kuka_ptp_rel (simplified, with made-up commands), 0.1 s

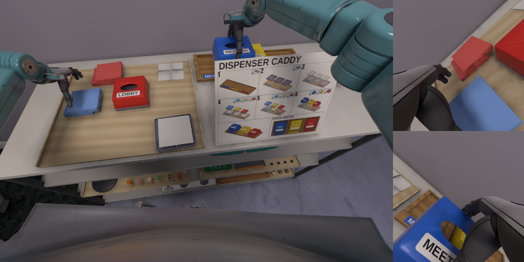R joints 94 10 -94 42 73 -54 32, 710 -116 206, 0 0 -100, 99 12 0, 96, tips 16 -23 117, 21 115 119, 4 115 121. L joints 40 51 -22 72 46 -62 13, 566 500 89, -4 -1 -100, -98 -22 4, 96, tips 15 36 107, 21 -129 107, 4 -125 111. Torso joints 346. Base. Camera 122 3 566, 51 2 -86, 4 -100 0

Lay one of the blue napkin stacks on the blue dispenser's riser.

; hold
